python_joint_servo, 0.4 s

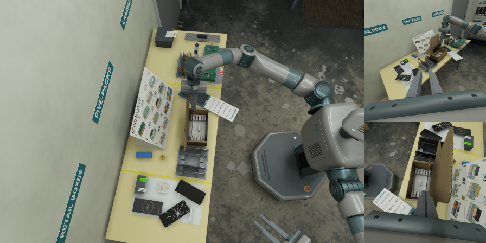R joints 98 37 -70 67 -75 99 -46, 726 -243 181, 6 40 -91, 99 -15 0, 2. L joints 2 105 33 113 -44 56 -18, 511 338 368, 56 -66 -50, -76 -65 0, 22. Torso joints 503. Base. Camera 734 263 1360, 5 -34 -94, -100 6 -7
right.servo_j([1.706, 0.646, -1.220, 1.169, -1.316, 1.729, -0.799])
right.gripper.move(0.002)
left.servo_j([0.027, 1.833, 0.574, 1.966, -0.760, 0.974, -0.323])
left.gripper.move(0.022)
torso.move(0.503)
base.move(0.000, 0.000, 0.000)

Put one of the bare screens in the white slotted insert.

right.servo_j([1.650, 0.660, -1.225, 1.196, -1.341, 1.670, -0.823])
right.gripper.move(0.000)
